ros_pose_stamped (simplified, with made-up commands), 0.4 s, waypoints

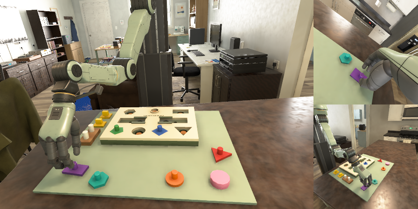R 808 -126 64, -1 0 -100, 100 1 -1, 35, tips 19 29 149, 31 84 150, 8 83 149, -13 48 79. Base. Camera 1224 211 426, -90 -14 -41, -12 99 -7
pose: {position: {x: 0.8079, y: -0.1263, z: 0.0643}, orientation: {x: -0.704, y: -0.711, z: 0.003, w: 0.003}}
gripper: {position: 0.0352}
thumb: {thumb_x: 0.0194, thumb_y: 0.0291, thumb_z: 0.1485}
index: {index_x: 0.0310, index_y: 0.0837, index_z: 0.1501}
middle: {middle_x: 0.0080, middle_y: 0.0832, middle_z: 0.1494}
ring: {ring_x: -0.0135, ring_y: 0.0484, ring_z: 0.0793}
base: {forward: 0.0000, left: 0.0000, turn_left: 0.000}

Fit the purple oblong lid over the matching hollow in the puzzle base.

pose: {position: {x: 0.8078, y: -0.1262, z: 0.0561}, orientation: {x: -0.704, y: -0.710, z: 0.002, w: 0.001}}
gripper: {position: 0.0290}
thumb: {thumb_x: 0.0194, thumb_y: 0.0326, thumb_z: 0.1485}
index: {index_x: 0.0310, index_y: 0.0786, index_z: 0.1501}
middle: {middle_x: 0.0080, middle_y: 0.0797, middle_z: 0.1494}
ring: {ring_x: -0.0134, ring_y: 0.0483, ring_z: 0.0794}
